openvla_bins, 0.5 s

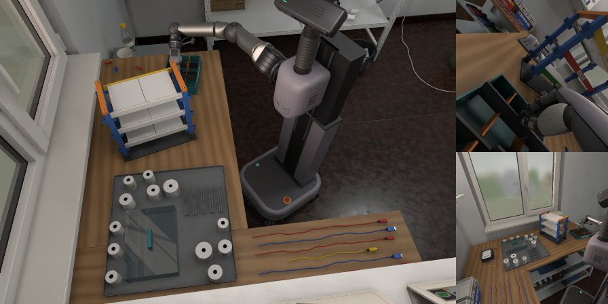R -250 -402 1608, -1 68 73, -6 73 -68, 0, tips 12 36 104, 20 45 105, 5 45 104, -8 36 47. Base. Camera 1207, 0 -54 -84

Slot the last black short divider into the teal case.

128 133 137 128 128 128 0 128 128 128 128 128 128 128 128 128 128 128 128 128 128 128
